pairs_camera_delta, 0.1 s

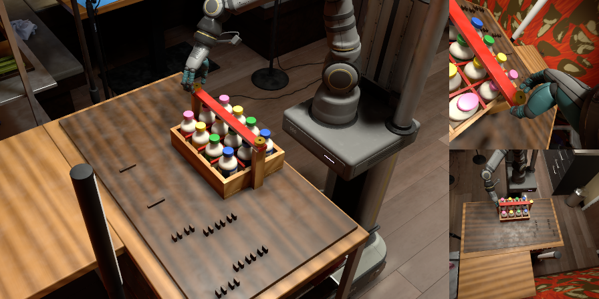R -79 -183 1360, 0 73 68, -64 52 -57, 40, tips 12 13 104, 20 66 105, 6 65 105. Base. Camera 977, 0 -73 -68

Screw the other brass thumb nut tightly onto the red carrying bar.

position x=+0 y=-13 z=-11 grip=-1 thumb thumb_x=+0 thumb_y=+0 thumb_z=+0 index index_x=+0 index_y=+0 index_z=+0 middle middle_x=-1 middle_y=+0 middle_z=+0 | base forward=+0 left=+0 turn_left=+0.0
